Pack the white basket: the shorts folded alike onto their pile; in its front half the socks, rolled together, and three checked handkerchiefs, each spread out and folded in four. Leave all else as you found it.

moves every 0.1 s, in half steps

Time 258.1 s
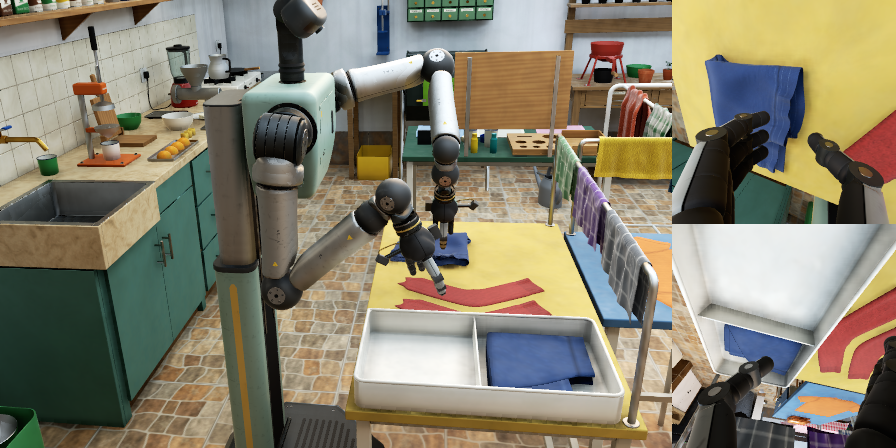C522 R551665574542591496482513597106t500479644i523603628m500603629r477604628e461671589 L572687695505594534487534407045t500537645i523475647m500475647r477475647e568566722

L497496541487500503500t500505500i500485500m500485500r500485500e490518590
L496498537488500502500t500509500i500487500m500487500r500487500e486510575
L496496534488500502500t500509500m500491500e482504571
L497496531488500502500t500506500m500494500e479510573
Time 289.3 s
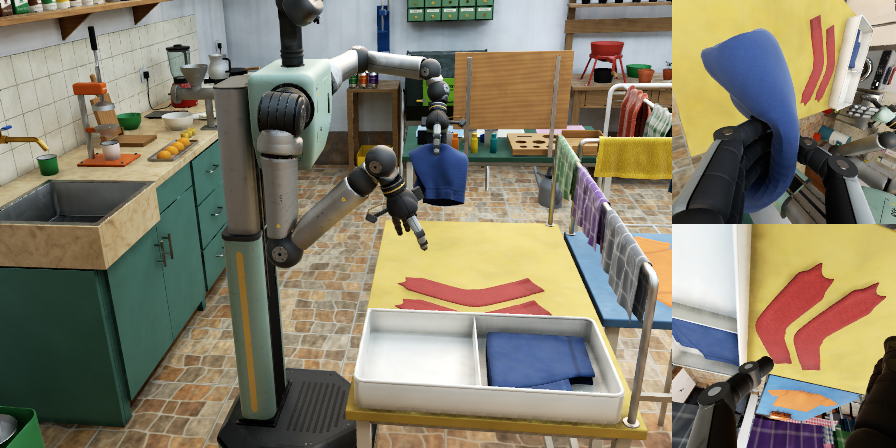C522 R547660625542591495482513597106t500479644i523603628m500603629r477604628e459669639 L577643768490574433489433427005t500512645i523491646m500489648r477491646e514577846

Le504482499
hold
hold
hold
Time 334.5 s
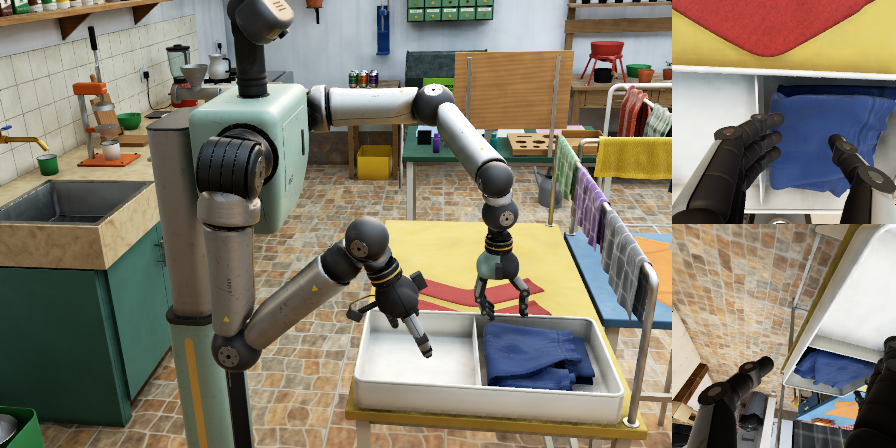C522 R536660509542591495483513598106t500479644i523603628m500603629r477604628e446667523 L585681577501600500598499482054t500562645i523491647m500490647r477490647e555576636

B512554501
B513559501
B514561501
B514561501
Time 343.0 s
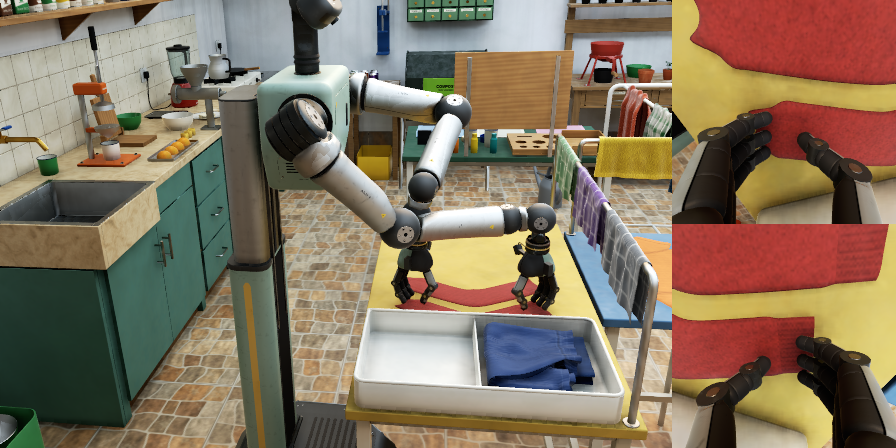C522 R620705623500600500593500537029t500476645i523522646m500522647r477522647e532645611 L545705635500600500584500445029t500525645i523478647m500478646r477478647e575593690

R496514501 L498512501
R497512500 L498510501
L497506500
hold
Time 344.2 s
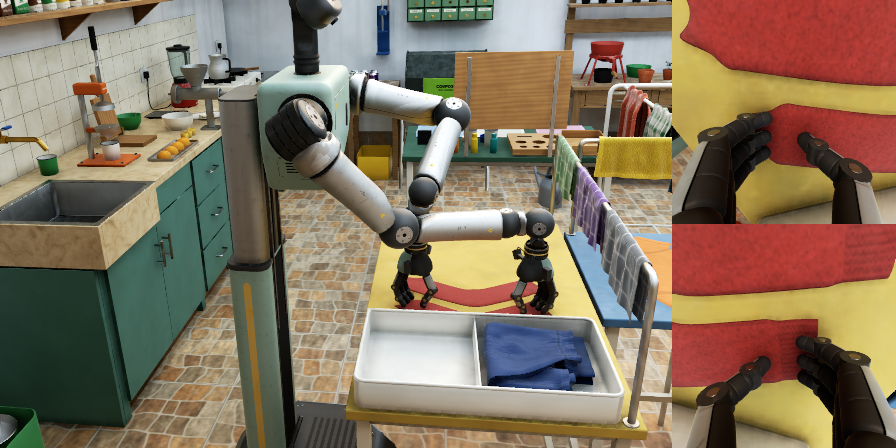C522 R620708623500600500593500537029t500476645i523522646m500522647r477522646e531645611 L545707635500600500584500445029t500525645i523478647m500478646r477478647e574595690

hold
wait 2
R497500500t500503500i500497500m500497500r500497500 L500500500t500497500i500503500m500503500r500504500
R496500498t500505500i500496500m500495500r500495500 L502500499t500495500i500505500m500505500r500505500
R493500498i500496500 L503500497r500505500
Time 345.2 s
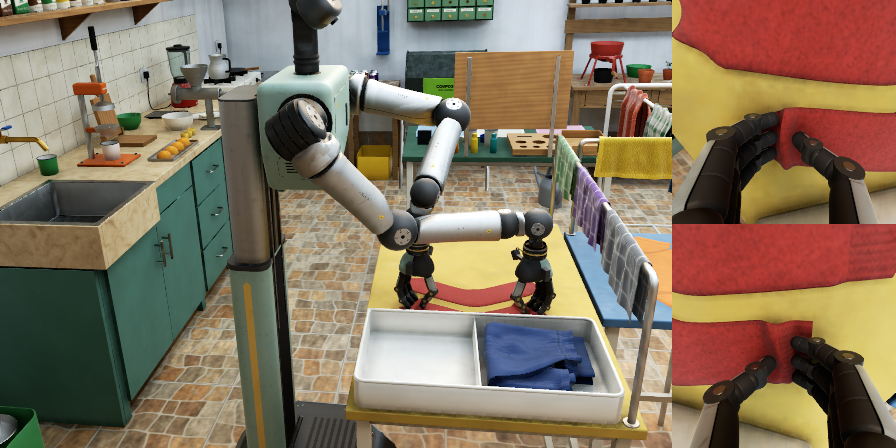C522 R619708623500600500593500537016t500482645i523516646m500516646r477515647e530646611 L546708634500600500584500445016t500518645i523485647m500485646r477485647e574595689

R493500498t500505500i500496500m500495500r500495500 L502502499t500495500i500505500m500505500r500505500
R492500499501498502500t500505500i500496500m500495500r500495500 L503500497t500495500i500505500r500505500
R493502498t500505500i500496500m500495500r500495500 Lt500495500i500505500m500505500r500505500
R493500498t500505500i500496500m500495500r500495500 L502502499502500499500t500495500i500505500m500504500r500505500
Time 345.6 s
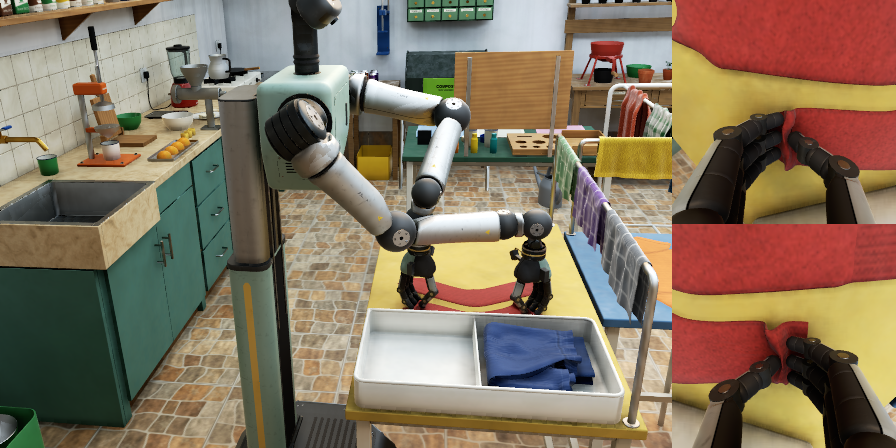C522 R618708623500600500593500538004t500487645i523511646m500509646r477509646e529647611 L547708634500600500584500445005t500513645i523491647m500491646r477491647e574595689

R493500498t500505500i500496500m500495500r500495500 L503502497t500495500i500505500m500505500r500505500
Rt500505500i500496500m500495500r500495500 L503500497t500495500i500505500m500505500r500505500
Rt500506500i500496501m500494500r500495500 Lt500494500i500505500m500505500r500505500
R495502504t500502499i500496500m500498499r500495500 L503500497t500498499i500501500m500502500r500501500
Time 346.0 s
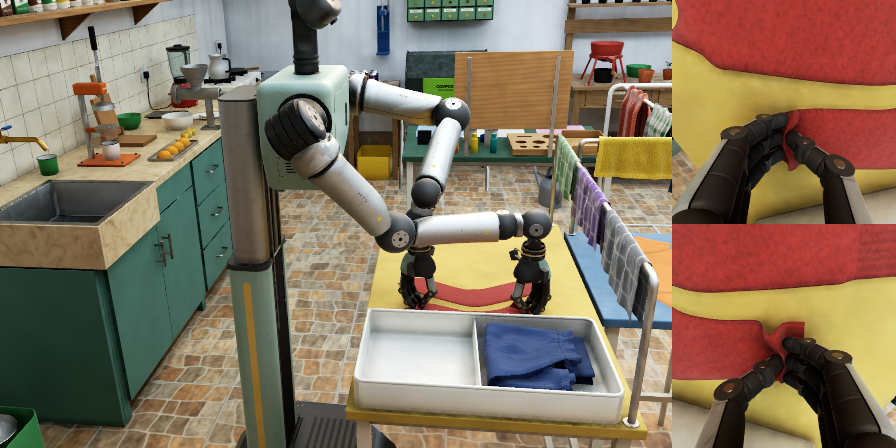C522 R617708622500600500593500537001t500490646i523507647m500508648r477504647e529647610 L547708634500600501583500445000t500511646i523496647m500493647r477497647e574595689

Ri500495500 L503500497t500493497i500503499m500505498r500502499
Ri500494500 L503500497t500489495i500505498m500507497r500504498
Rt500504499i500500499m500497499 Lt500488495m500508497
Rt500507498i500500499m500495499r500498499 Li500504498
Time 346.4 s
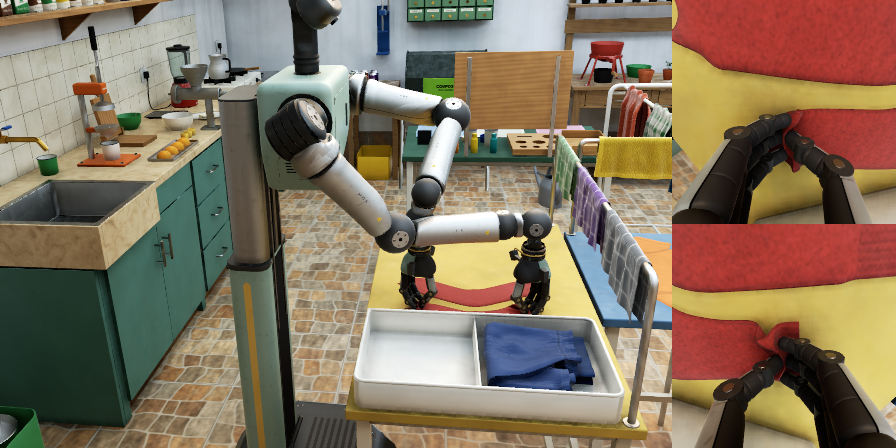C522 R617708622500600500593500537001t500489646i523503647m500508647r477501647e529647610 L547708634500600501583500445000t500510646i523500646m500492647r477500646e574595689

Rt500510496i500499498m500493498r500497498
Rt500511495i500497499m500492497r500496498
R497498505 L500494497
R497484505 L500480497
R497470503 L501466494
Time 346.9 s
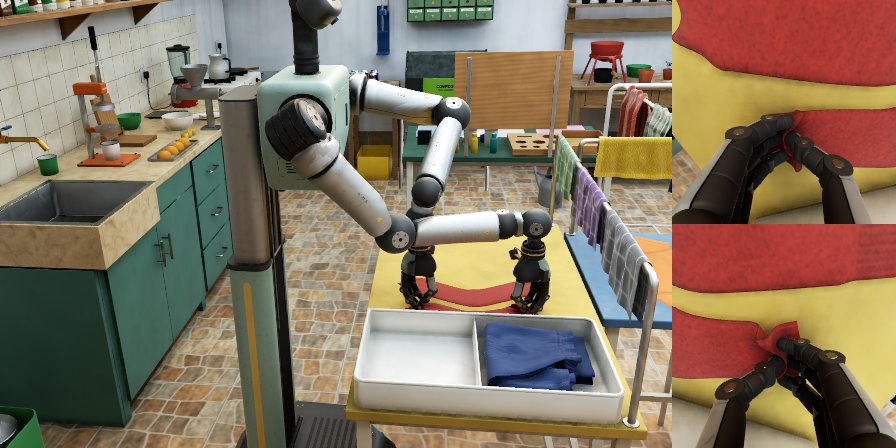C522 R617707622500600500593500537000t500492645i523501645m500509648r477497645e529647610 L548706634500600501584500445000t500509646i523501645m500492648r477501645e574594689

R497462503 L499462498
R497460503 L498462501
R500460500 L497464503500498500500
R500462500 L498464501
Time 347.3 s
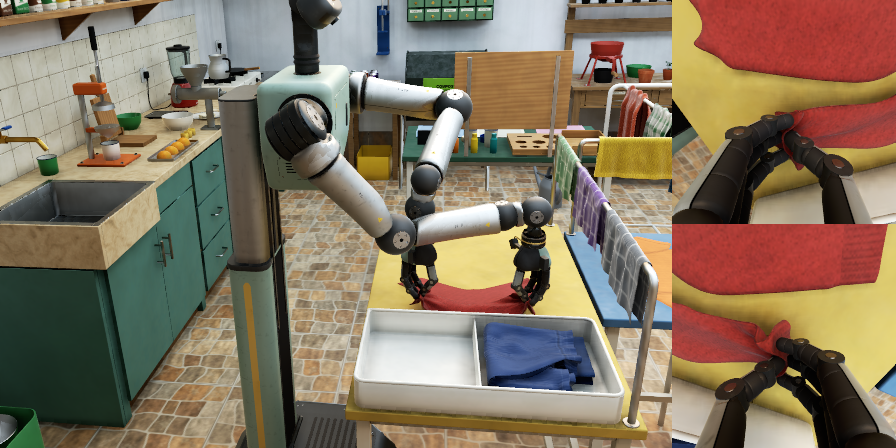C522 R617699622500600500593500538000t500492645i523501645m500509648r477497645e529647608 L548698634500600500584500446000t500509646i523501645m500492648r477501645e575589690

R498464501 L497464500
R498464501 L498464501
R497462500 L498462501
R497462500 L498464501498500501500
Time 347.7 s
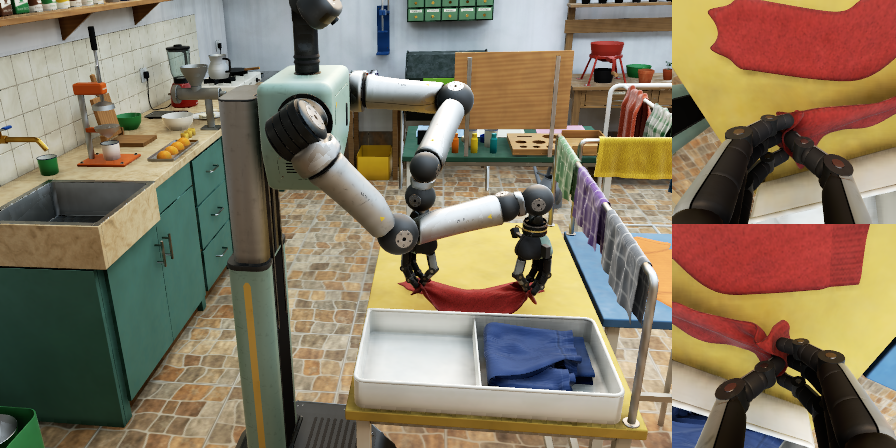C522 R617692622500600500593500538000t500492645i523501645m500509648r477497645e530646606 L548691634500600500584500446000t500509646i523501645m500492648r477501645e576584691

R498462501 L498464501
R498462501 L498464501
R498464501 L497464500
R497468500 L497468500
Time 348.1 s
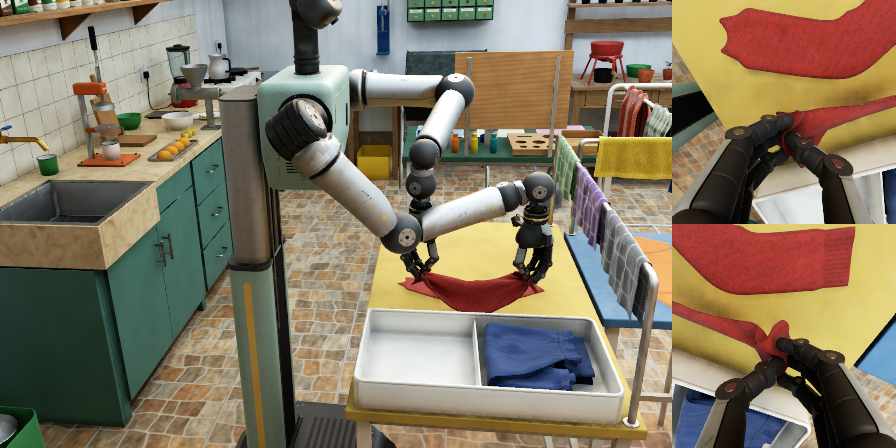C522 R617683622500600500593500538000t500492645i523501645m500509648r477497645e532645605 L548682634500600499584500446000t500509646i523501645m500492648r477501645e577579693

R497480500 L497482500
hold
hold
hold
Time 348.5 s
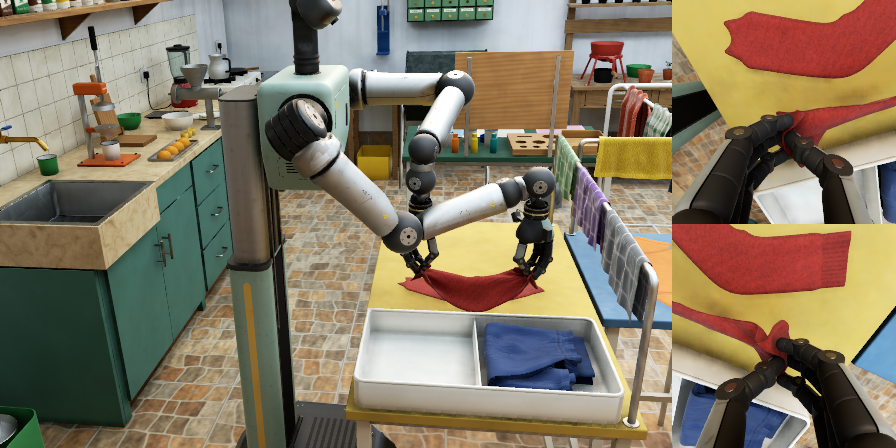C522 R617681622500600500593500538000t500492645i523501645m500509648r477497645e533645604 L548680634500600500584500446000t500509646i523501645m500492648r477501645e577578693

hold
hold
R497498503 L496498501
hold
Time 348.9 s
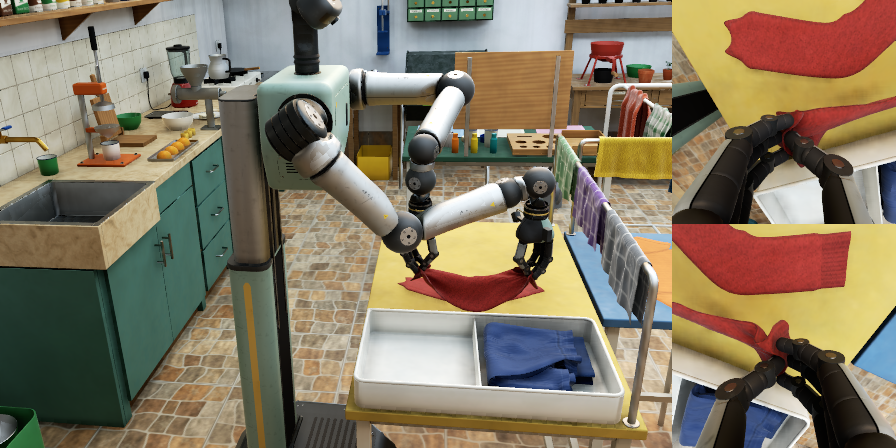C522 R617681622500600500593500538000t500492645i523501645m500509648r477497645e533645605 L547680634500600500584500446000t500509646i523501645m500492648r477501645e577578693

hold
L498500501
B500506500
B500519500
B500533499
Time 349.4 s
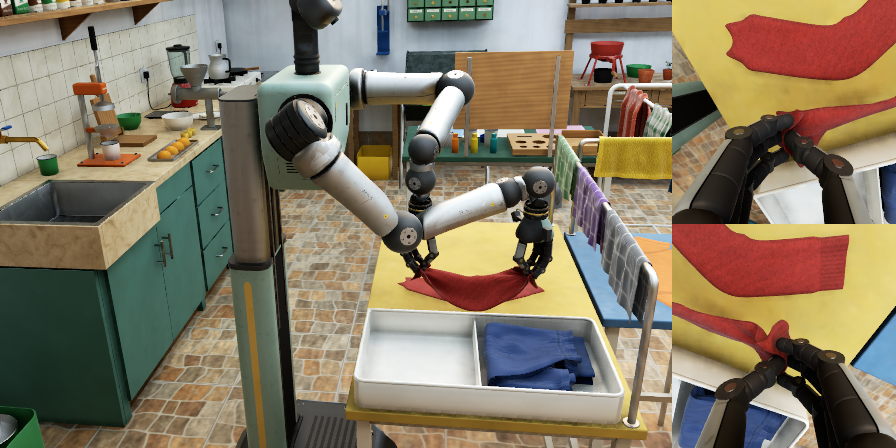C522 R617681624500600501593500538000t500492645i523501645m500509648r477497645e533645608 L548680636500600500584500446000t500509646i523501645m500492648r477501645e577578696

B500542499
B500541500
B500530500
B500513500
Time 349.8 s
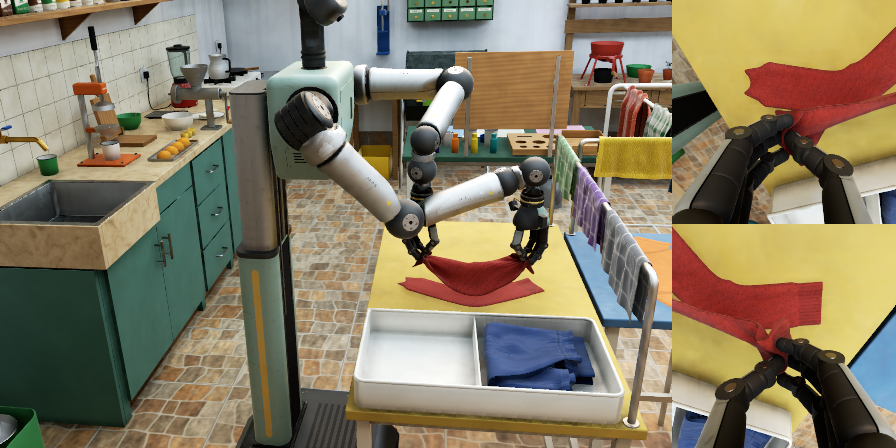C522 R620681642500600500593500538000t500492645i523501645m500509648r477497645e536644624 L551680654500600499584500446000t500509646i523501645m500492648r477501645e580578713

L493498482502500499500
hold
hold
hold
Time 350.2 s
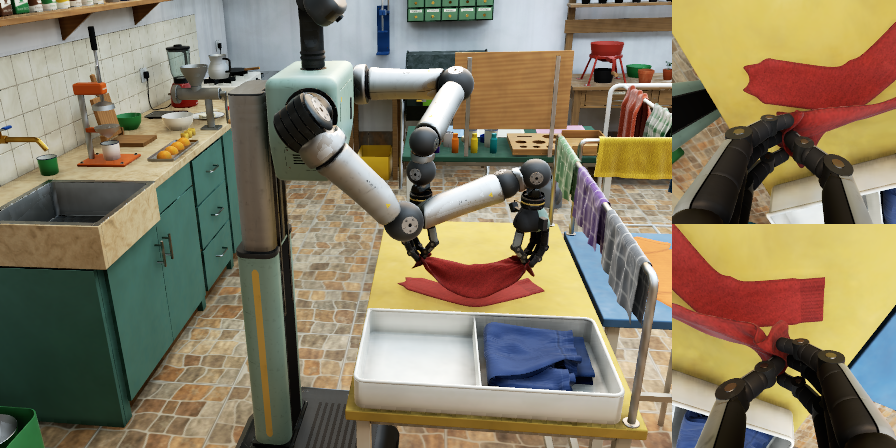C522 R620681640500600501593500537000t500492645i523501645m500509648r477497645e536645624 L550680652500600500584500446000t500509646i523501645m500492648r477501645e580578712

hold
hold
hold
L497500497
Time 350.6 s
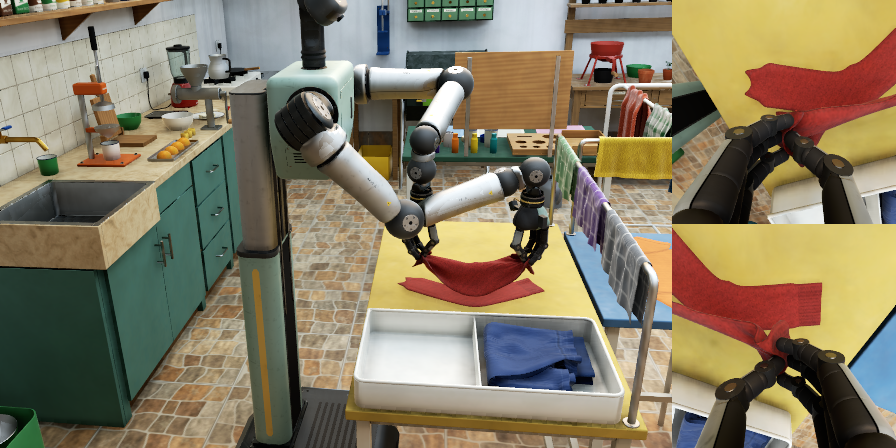C522 R620681643500600500593500538000t500492645i523501645m500509648r477497645e536645625 L551680654500600499584499446000t500509646i523501645m500492648r477501645e580578713

hold
hold
hold
hold
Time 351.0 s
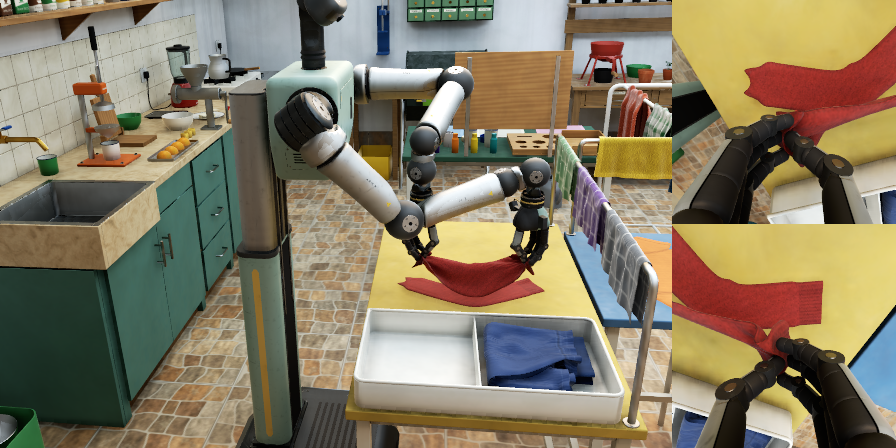C522 R620681642500600500593500537000t500492645i523501645m500509648r477497645e536645624 L551680653500600499584500446000t500509646i523501645m500492648r477501645e580578713

hold
L497498500
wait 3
L498498501
hold
hold
R497498500 L497498500 B500501500
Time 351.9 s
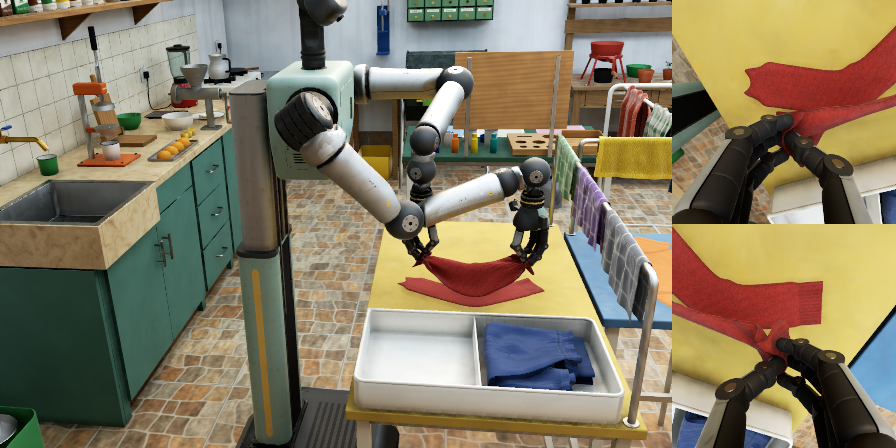C522 R620681642500600500593500537000t500492645i523501645m500509648r477497645e536645624 L551680653500600499584500446000t500509646i523501645m500492648r477501645e580578713

R496498495 L498498494 B500503500
R496498488 L496500488 B500506501
R495498481 L495500484 B500509501
R494498477 L494498479 B500511501
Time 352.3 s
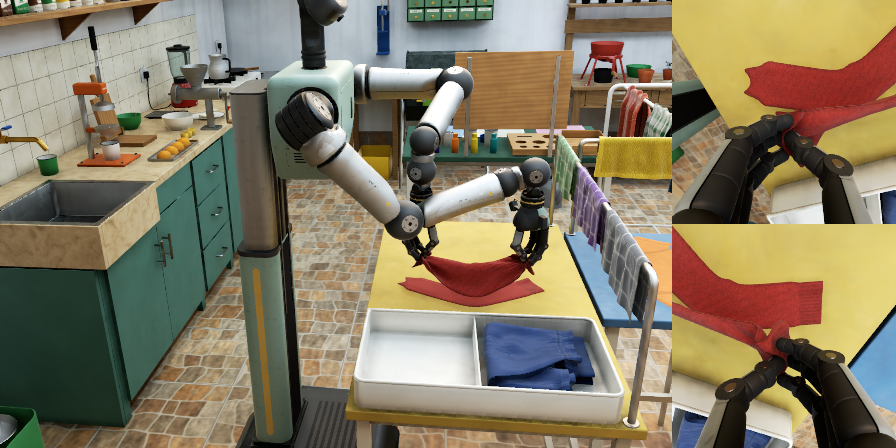C522 R620681642500600500593500538000t500492645i523501645m500509648r477497645e536645625 L551680653500600500584500446000t500509646i523501645m500492648r477501645e580578713

R493498475 L494498477 B500513501
R493498475 L493498475 B500513501
R493498475 L493498475 B500513501
R494498477 L494498477 B500512501
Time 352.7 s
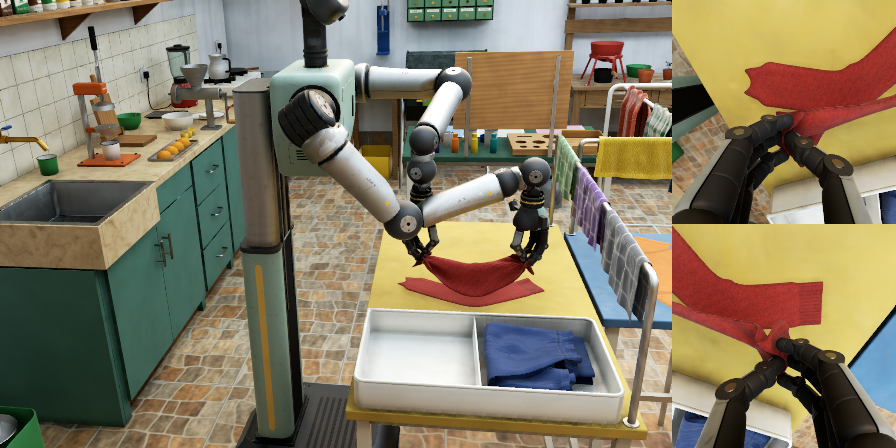C522 R620681642500600500593500538000t500492645i523501645m500509648r477497645e535646628 L551680653500600499584500446000t500509646i523501645m500492648r477501645e579579714

R495498481 L495498481 B500509501
R496498488 L497500487 B500506501
R497498493 L497500493 B500503501
hold
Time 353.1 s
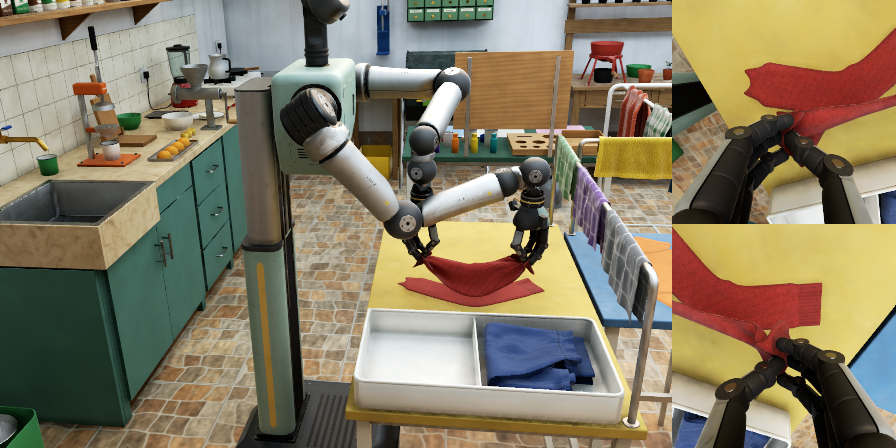C522 R620681643500600500592500538000t500492645i523501645m500509648r477497645e535647630 L551680654500600499584500446000t500509646i523501645m500492648r477501645e578579714

hold
L498498501
hold
hold
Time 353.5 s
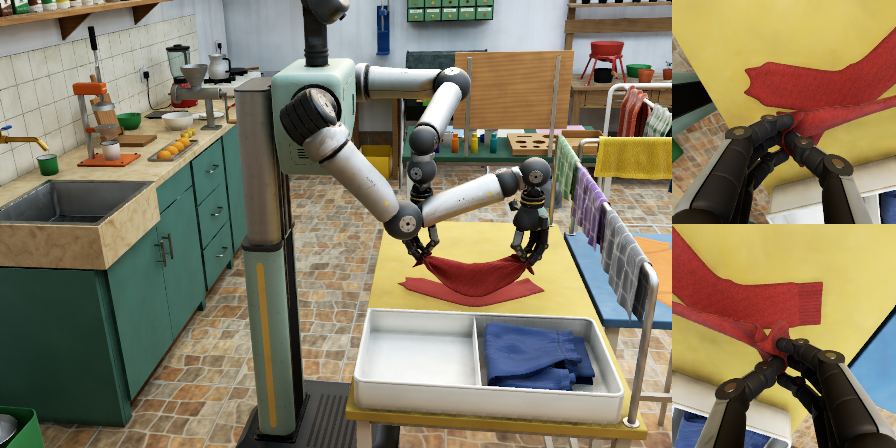C522 R620681642500600500592500538000t500492645i523501645m500509648r477497645e535647630 L551680653500600499584500446000t500509646i523501645m500492648r477501645e578579714

R497504490 L496506495
R495512478 L494512487
R495516478500502500500 L493516485500502500500
R497516487 L495518491
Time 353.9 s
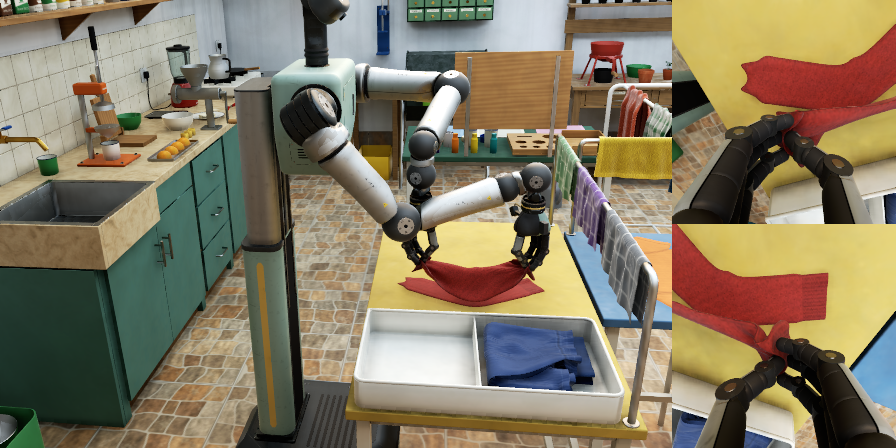C522 R620684638500600500593500537000t500492645i523501645m500509648r477497645e534648629 L550683651500600500584500446000t500509646i523501645m500492648r477501645e577581712

R499518498499500498500 L498518501
R499518508 L499518511
R501516517 L500518516
R501516520 L501518520
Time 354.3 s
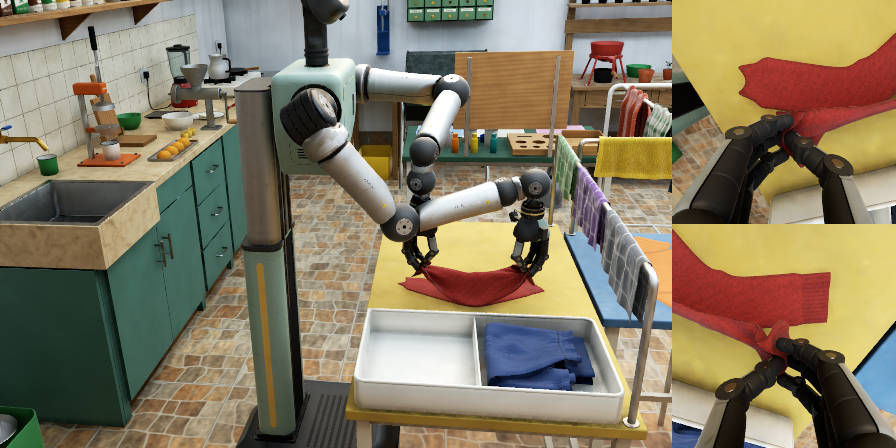C522 R620688640500600500593500538000t500492645i523501645m500509648r477497645e534649630 L550688653500600499584500446000t500509646i523501645m500492648r477501645e577583712

R501518520 L502520522
R501518520 L501518520
R501518520 L499516518
R499518518 L501518520
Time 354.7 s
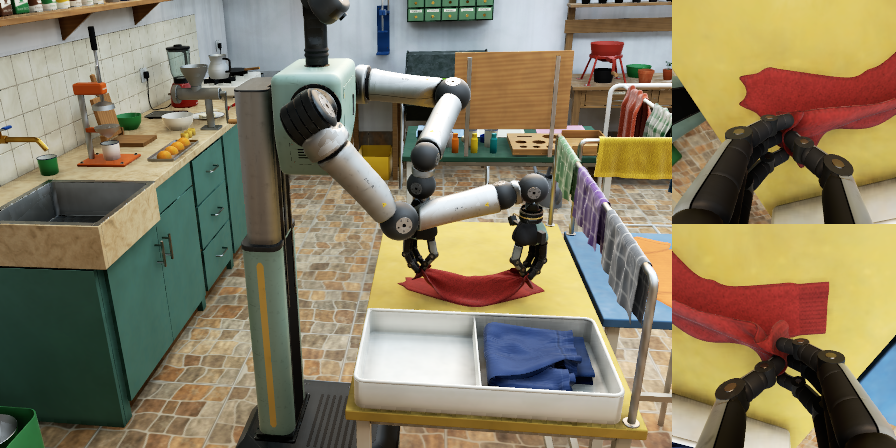C522 R621693644500600500593500538000t500492645i523501645m500509648r477497645e533649633 L551692657500600499584500446000t500509646i523501645m500492648r477501645e579586716

R501516517 L502518519
R501516517 L501516517
R501514517 L501516517
R499516518 L499518518
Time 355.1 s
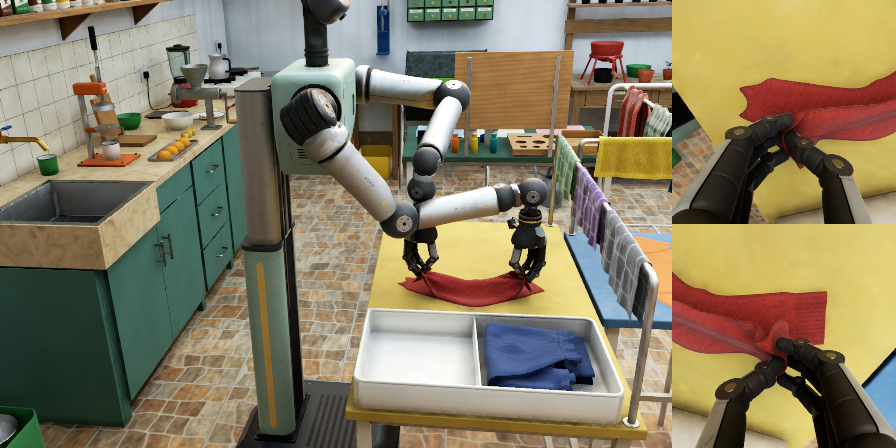C522 R622697648500600500593500538000t500492645i523501645m500509648r477497645e533648635 L552696661500600499584500446000t500509646i523501645m500492648r477501645e579588718

R501518517 L499518518
R501518517 L501518517
R500516516 L503518516
R500518516 L501518514
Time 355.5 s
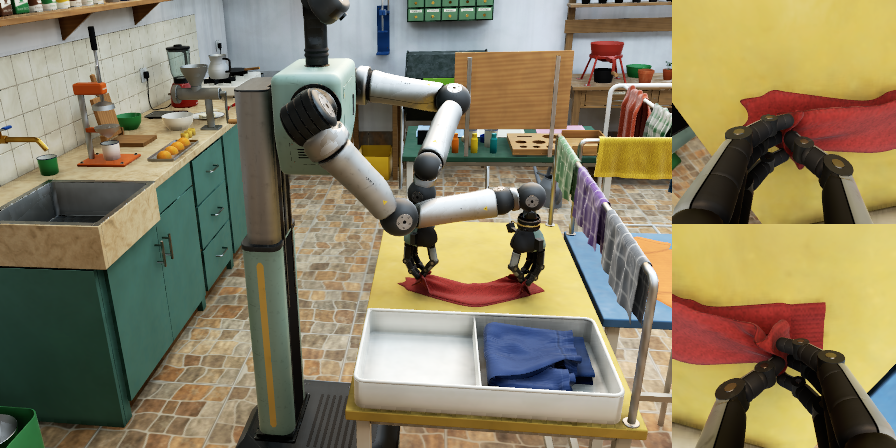C522 R622701652500600500593500538000t500492645i523501645m500509648r477497645e534648638 L552700664500600499584500446000t500509646i523501645m500492648r477501645e580591721

R500518516 L500518516
R500516513 L500518516
R499510508 L499512508
hold
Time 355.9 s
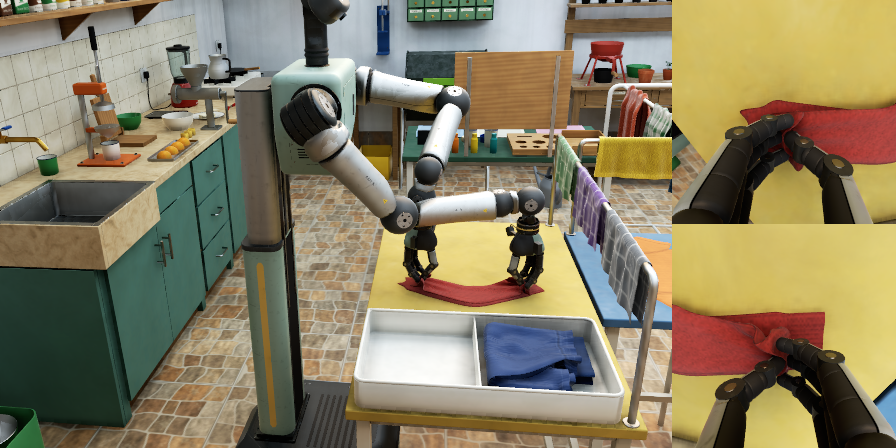C522 R623704654500600500593500538000t500492645i523501645m500509648r477497645e534648640 L552704666500600499584500446000t500509646i523501645m500492648r477501645e580593723

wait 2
L498498501
hold
R499498498
L500498500
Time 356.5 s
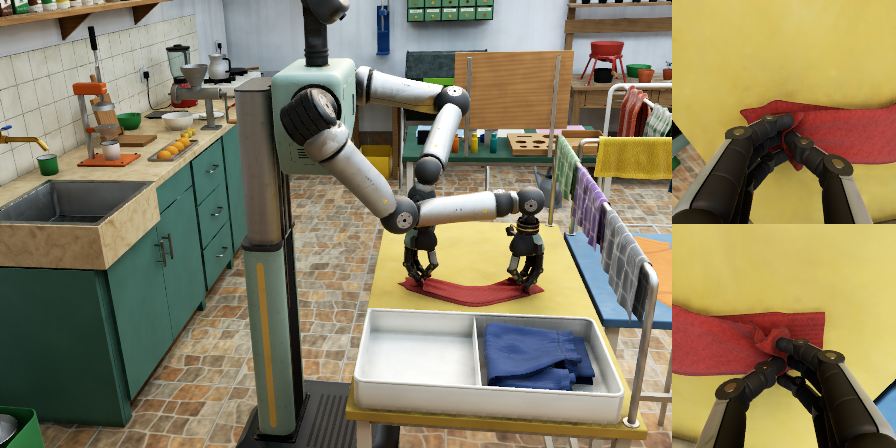C522 R622704654500600500593500538000t500492645i523501645m500509648r477497645e534648640 L552704666500600499584500446000t500509646i523501645m500492648r477501645e580593723

hold
hold
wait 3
R498502501 L497502503
R498508501 L497508503502502499500
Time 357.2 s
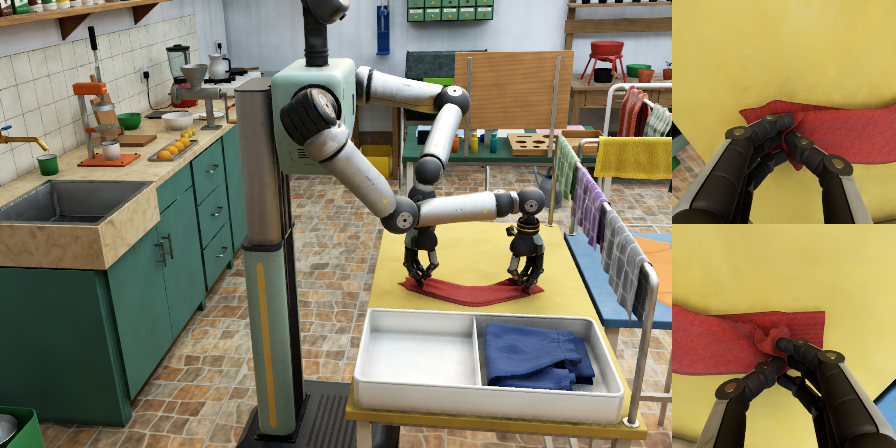C522 R623705654500600500593500538000t500492645i523501645m500509648r477497645e534647640 L553704666500600499584500446000t500509646i523501645m500492648r477501645e580593723

R497510503 L500512503
R497508503 L500510503
L497506503
R498500501
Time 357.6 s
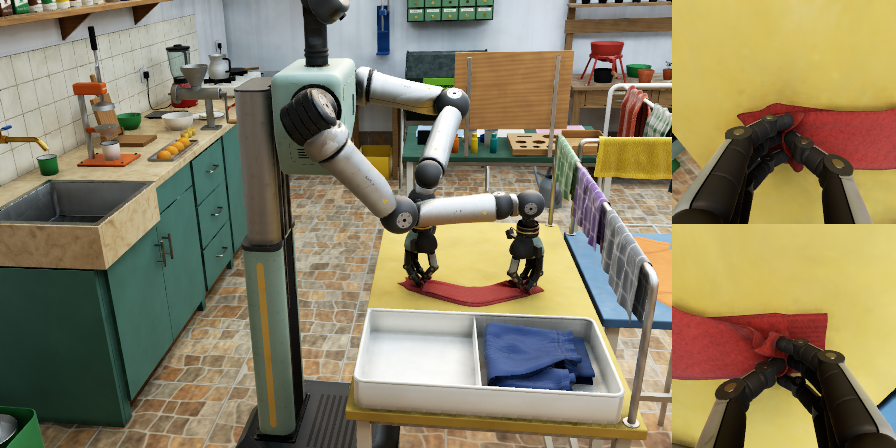C522 R623706654500600500593500538000t500492645i523501645m500509648r477497645e534647641 L553706667500600500584500445000t500509646i523501645m500492648r477501645e580595722

R498500501
hold
hold
R498498501500502500500t500504498i500504501m500496498r500505501 Lt500495497i500496501m500504498r500496501
R501498502t500492499i500515501m500506498r500517502 L497498503t500507499i500484502m500493499r500484502
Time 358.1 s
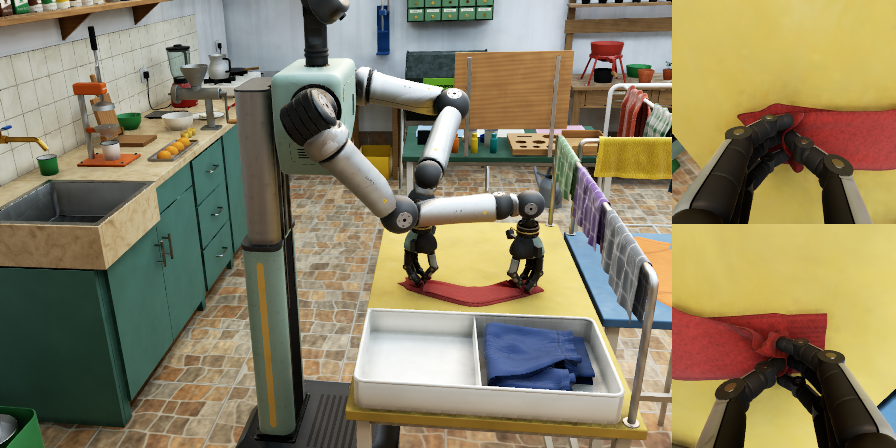C522 R623706654500600500593500537000t500492645i523501645m500510648r477497645e534647641 L553706667500600500584500445000t500509646i523501645m500492648r477500645e580595722

R503500503t500482500i500518501m500515499r500522502 L495498504t500517499i500475502m500484499r500478501
R503498503t500480500i500519501m500517499r500525501 L493498503t500519500m500482499
R503498503i500515500m500513500 L493498503i500484500r500484500
R503498500i500510500 L494500502t500508500m500493500
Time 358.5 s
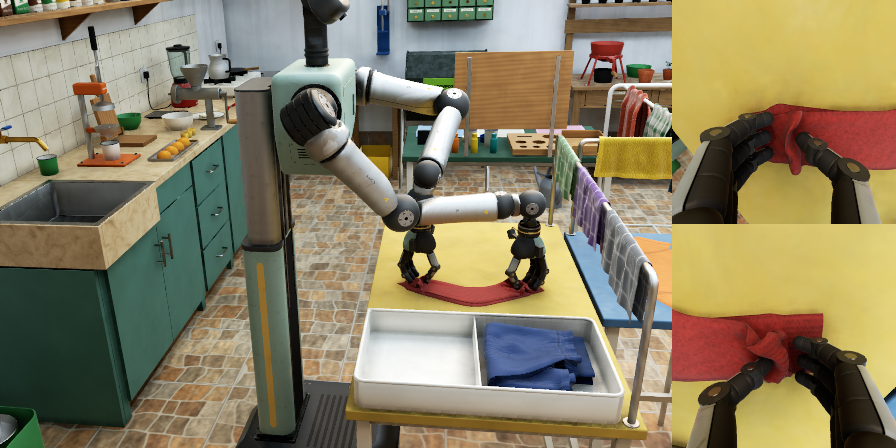C522 R624707655500600500593500537031t500476645i523521646m500524647r477522647e535646642 L552706668500600500584500445032t500525645i523478647m500476646r477479646e580595723

R501498502m500502500 L495500504m500498500
R503498503500500500500 L495498504
R503498503 L493498503
R501498502
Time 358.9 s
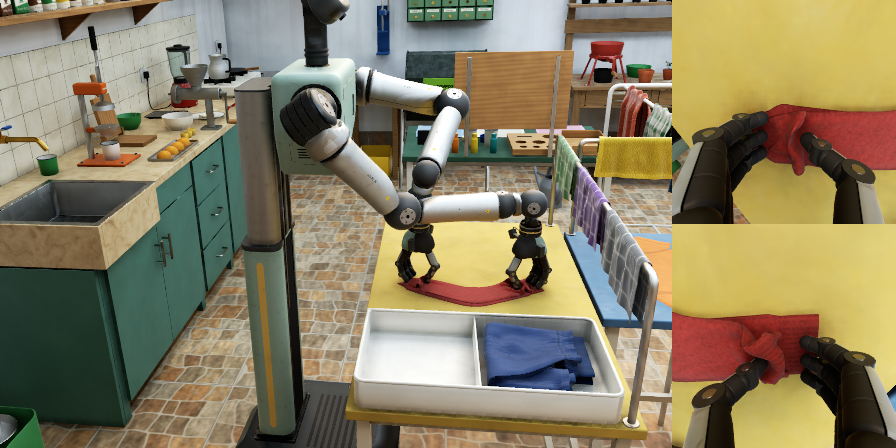C522 R625707655500600500593500537037t500472645i523526646m500526647r477526647e536645642 L551706668500600500584500445037t500528645i523473646m500474646r477474646e580595723

R503498500 L494500502501500502500
R503498500 L495498504
R501498502 L495498504
R501498502 L495498504
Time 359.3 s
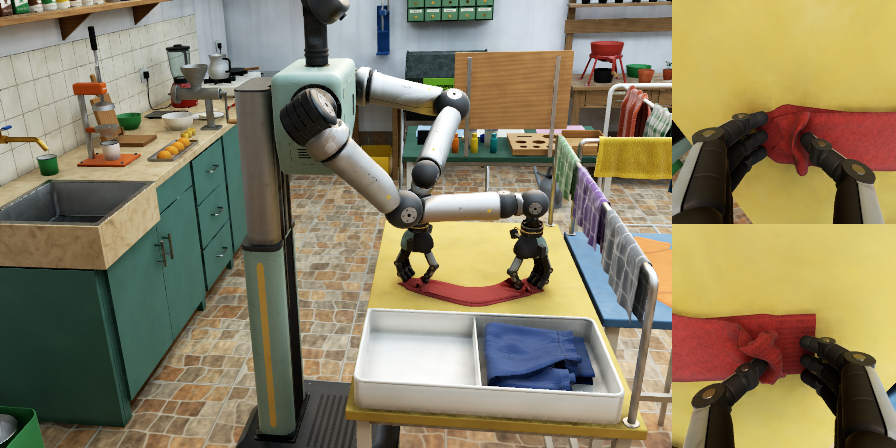C522 R626707655500600500593500537037t500472645i523526646m500526647r477526647e537644642 L550706669500600501584501445037t500528645i523473646m500474646r477473646e580595723

L494500502
R498498501
hold
hold
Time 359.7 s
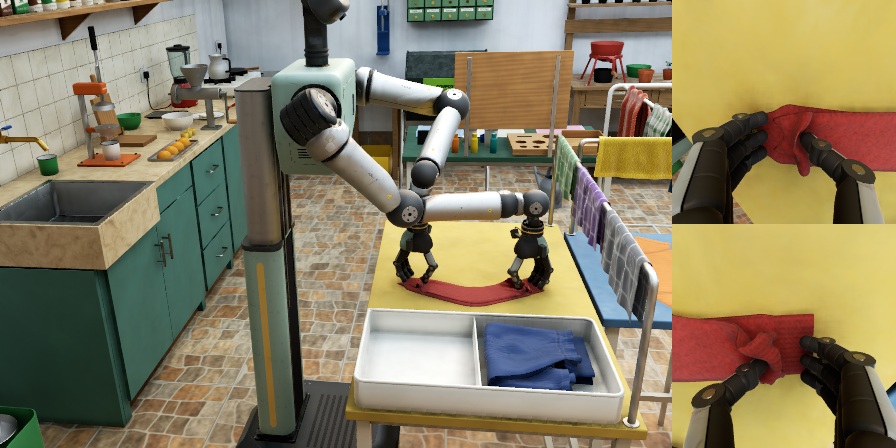C522 R626707655500600500593500537037t500472645i523526646m500526647r477526647e537644643 L550706669500600501584501445037t500528645i523473646m500474646r477473646e580595723

R498480501 L498480501
R498462501 L498464501e507472505
R497456500 L498458501499498498500e507466505
R497458500 L497458500
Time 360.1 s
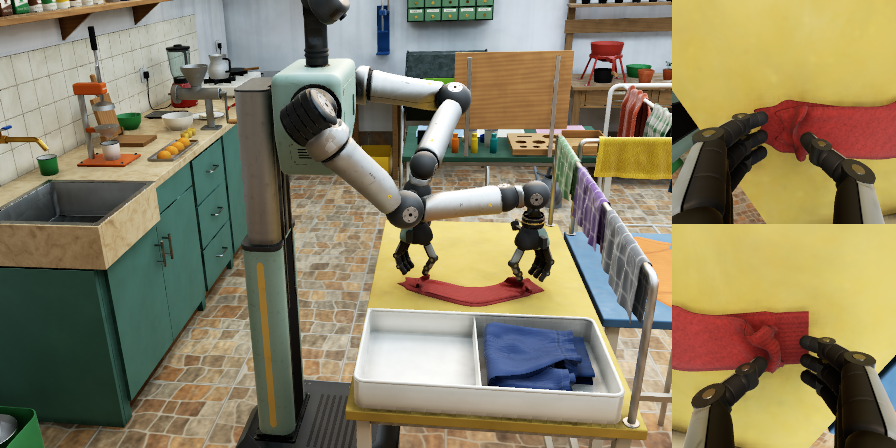C522 R626700656500600500593500537037t500472645i523526646m500526647r477526647e538644641 L550699669500600500584500446037t500528645i523473646m500474646r477473646e581591724

R498458501 L497460500
R498460501 L500462500
R500460500 L500460500
R500462500 L498462501
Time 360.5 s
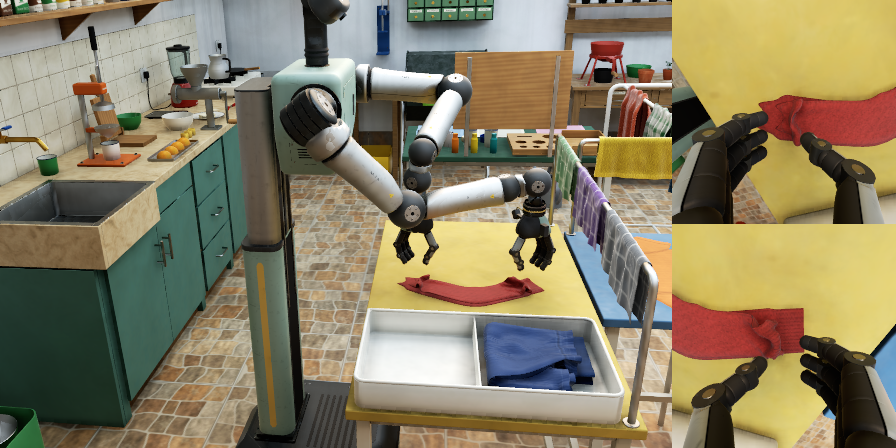C522 R626691656500600500593500537037t500472645i523526646m500526647r477526647e539643640 L550690669500600500584500446037t500528645i523473646m500474646r477473646e582585725

R497474500 L497476500498500501500
hold
hold
hold
hold
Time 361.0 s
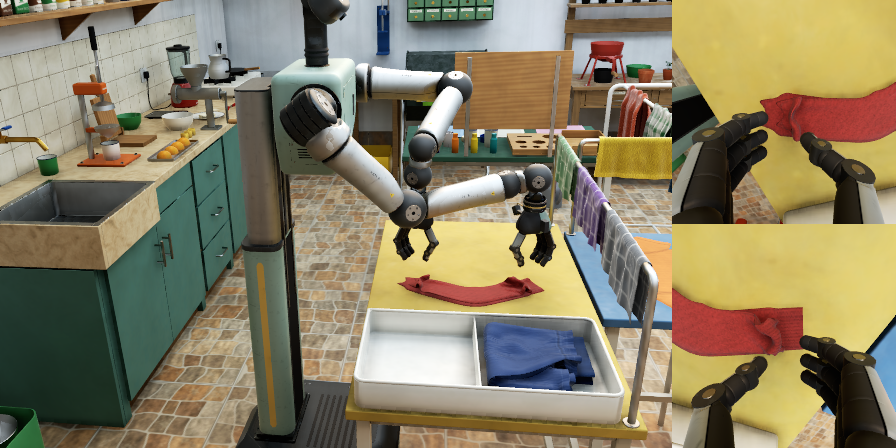C522 R626689656500600500593500537037t500472645i523526646m500526647r477526647e539643639 L550689669500600499584500446037t500528645i523473646m500474646r477473646e582583726

hold
hold
hold
L497500500
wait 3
R486506496t500503500i500497500m500497500r500496500
R474516493500498500500t500504500i500496500m500495500r500495500
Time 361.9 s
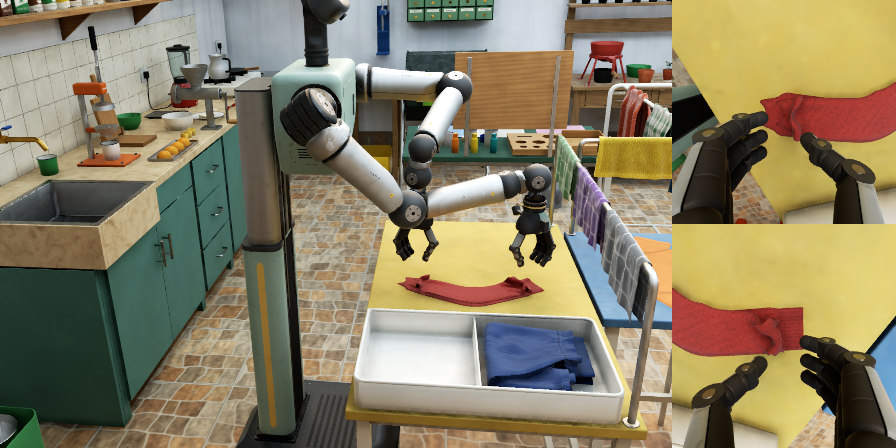C522 R625690655500600500593500537036t500472645i523526646m500526647r477526647e538644639 L550689669500600499584500446037t500528645i523473646m500474646r477473646e582583725

R471522490t500504500i500496500
R474522490t500501500i500501500m500499500r500499500
R478522492t500504500i500499500m500498500r500498500
R482522494t500501500m500499500r500499500 L498498501
